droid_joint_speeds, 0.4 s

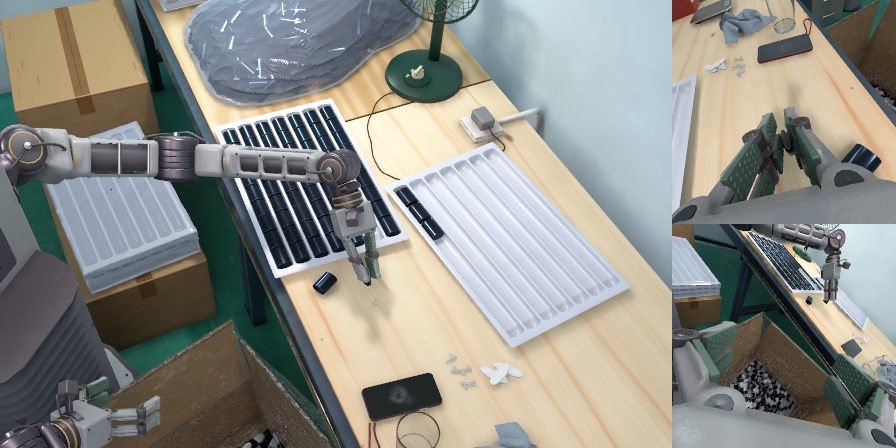R joints 20 34 -13 128 -99 79 -44, 479 -68 150, 21 84 -51, 96 -9 26, 112. L joints 47 45 -21 69 -98 74 -47, 755 409 72, 50 -52 -69, -72 -69 0, 13. Torso joints 166. Camera 1043 -544 1432, -23 60 -77, 93 37 1

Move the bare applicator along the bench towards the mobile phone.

[0.00, 0.00, 0.00, 0.00, 0.00, 0.00, 0.00, 0.00, 0.14, -0.21, -0.18, 0.05, 0.09, 0.19, -0.18, 0.99, 0.000]
